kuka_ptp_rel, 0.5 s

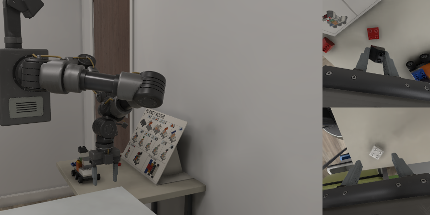R joints 85 42 -124 140 -67 -30 -84, 299 -283 71, 0 0 -100, 100 -6 0, 71. L joints 93 4 -124 96 -53 -3 -52, 486 50 70, 5 -6 -100, -79 -61 0, 31. Torso joints 799. Base. Camera -253 -1456 571, 56 81 -16, 82 -57 1

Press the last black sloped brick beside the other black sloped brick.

R: PTP_REL {A1 -0.01, A2 0.04, A3 0.00, A4 -0.01, A5 0.02, A6 0.00, A7 -0.06}
L: PTP_REL {A1 3.00, A2 -1.87, A3 -0.35, A4 4.03, A5 1.50, A6 1.77, A7 -15.45}
L: GRIP(19.8)
